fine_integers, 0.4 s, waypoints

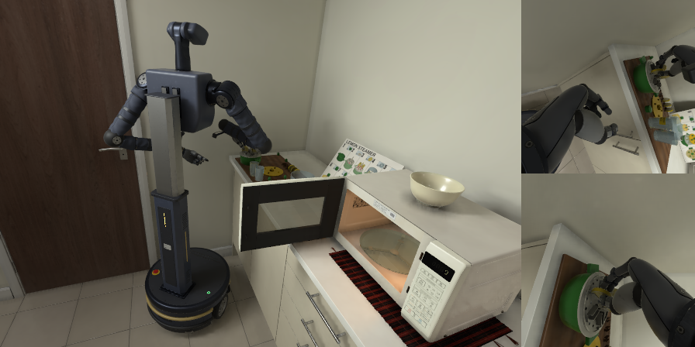R 441 -155 114, 17 -55 -82, 97 24 4, 9, tips 15 35 124, 23 58 126, 7 59 125, -10 43 55, -22 42 51. L 240 8 61, -1 -98 -18, -84 -9 53, 10, tips 15 -30 124, 15 -64 125, 6 -44 74, -10 -40 66, -22 -39 59. Base. Camera -1109 -837 701, 86 30 -41, 36 -93 6
44099,-15472,11378,16103,20335,-4613,912,1467,3466,12443,2346,5834,12579,711,5922,12491,-1009,4320,5549,-2200,4228,5060,24006,844,6138,15840,-8788,7111,957,1498,-2951,12426,1530,-6425,12542,582,-4392,7400,-988,-3997,6599,-2169,-3920,5932,0,0,0

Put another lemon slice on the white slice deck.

44110,-15481,11665,16104,20334,-4613,1330,1468,3240,12448,2346,6134,12579,670,6125,12498,-1009,4120,6149,-2206,4010,5476,24001,829,6142,15839,-8785,7111,959,1481,-2880,12503,1506,-6421,12462,568,-4382,7398,-997,-3998,6526,-2130,-3845,5933,4,0,4
